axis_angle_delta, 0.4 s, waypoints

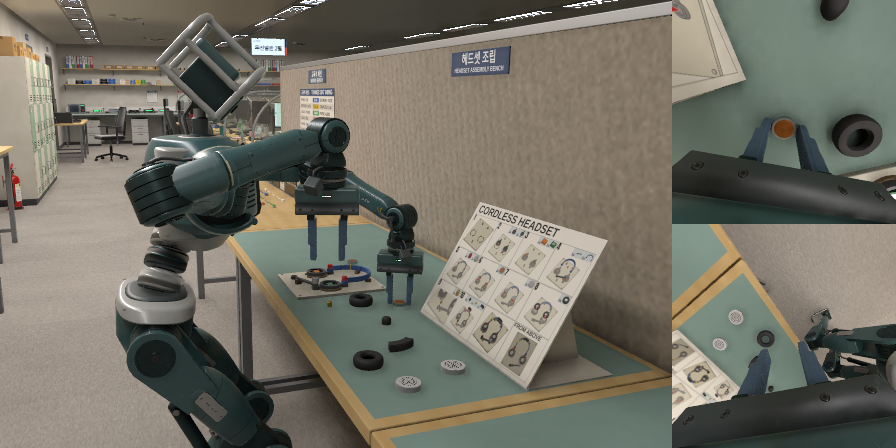R 198 -452 239, 0 0 -100, -94 35 0, 39. L 489 -122 16, -1 -1 -100, -87 50 0, 35. Base. Camera -121 -1472 517, 30 93 -21, 95 -31 0

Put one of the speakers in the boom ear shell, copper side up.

left position: 0.0 0.0 0.5; rotation: 0.01 -0.41 -0.91 0.9; gripper: 2.1
base: 0.0 0.0 0.0
